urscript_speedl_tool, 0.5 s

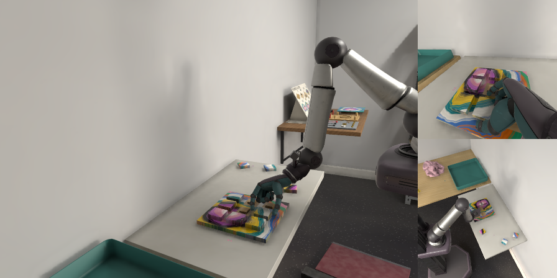R 152 486 859, -35 74 -57, -86 0 51, 40, tips 14 8 124, 15 84 126, 6 44 66, -10 42 57, -22 41 52. Camera 524, -2 26 96, 100 6 0

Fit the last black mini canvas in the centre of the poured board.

speedl(in_tool([-0.056, -0.007, -0.102, 0.09, 0.14, -0.08]), a=5)
rq_move(147)
set_thumb([0.002, 0.002, 0.000])
set_index([0.000, -0.002, 0.000])
set_middle([0.000, -0.003, 0.009])
set_ring([-0.001, 0.004, 0.009])
set_little([-0.001, -0.001, 0.011])
